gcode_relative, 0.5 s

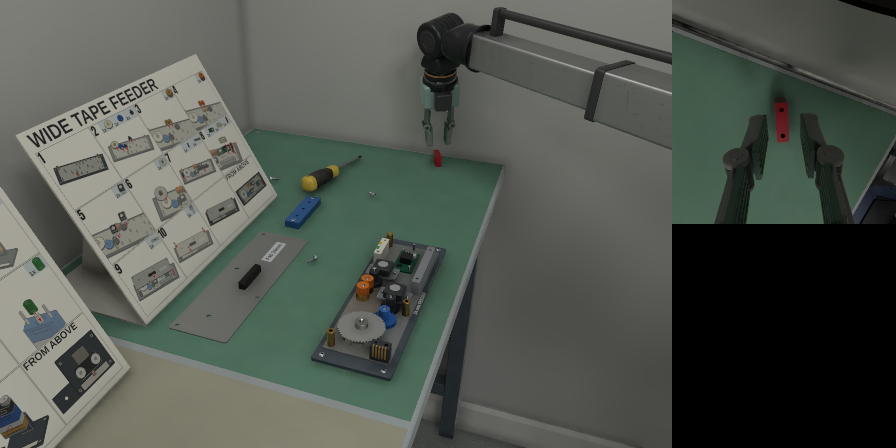R 811 -566 60, 0 -22 -97, -92 -38 9, 26. Base. Camera 578 673 561, 30 -81 -50, -94 -35 0

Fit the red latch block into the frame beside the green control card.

G91 G1 X-0.1 Y-0.1 Z-2.0
